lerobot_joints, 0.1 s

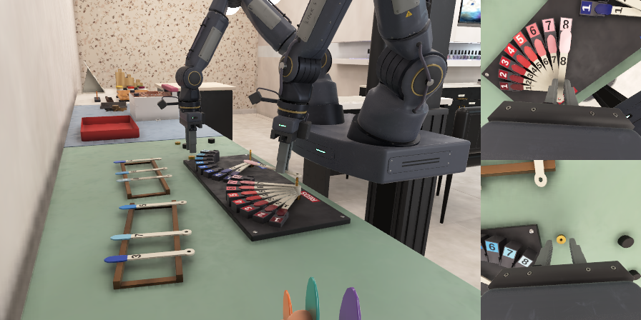R joints 16 39 -3 109 -35 31 12, 422 -315 38, 0 0 -100, 1 -100 0, 34. L joints -7 33 10 137 -68 23 35, 312 110 83, 9 -9 -99, -71 -71 0, 12. Torso joints 533. Base. Camera 701 832 330, -35 -90 -27, -93 36 1
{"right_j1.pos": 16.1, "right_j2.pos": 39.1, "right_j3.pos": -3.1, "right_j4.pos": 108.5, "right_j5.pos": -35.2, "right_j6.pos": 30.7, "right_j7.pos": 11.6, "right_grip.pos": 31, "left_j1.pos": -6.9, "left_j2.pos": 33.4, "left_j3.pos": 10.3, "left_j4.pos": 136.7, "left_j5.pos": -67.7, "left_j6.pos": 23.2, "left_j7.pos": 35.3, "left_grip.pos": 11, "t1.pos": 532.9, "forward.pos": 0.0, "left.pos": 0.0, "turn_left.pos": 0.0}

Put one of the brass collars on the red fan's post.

{"right_j1.pos": 16.0, "right_j2.pos": 39.4, "right_j3.pos": -3.3, "right_j4.pos": 108.7, "right_j5.pos": -35.4, "right_j6.pos": 30.2, "right_j7.pos": 11.8, "right_grip.pos": 31, "left_j1.pos": -7.1, "left_j2.pos": 33.8, "left_j3.pos": 10.0, "left_j4.pos": 136.5, "left_j5.pos": -68.1, "left_j6.pos": 23.0, "left_j7.pos": 35.6, "left_grip.pos": 0, "t1.pos": 532.9, "forward.pos": 0.0, "left.pos": -0.2, "turn_left.pos": 0.0}
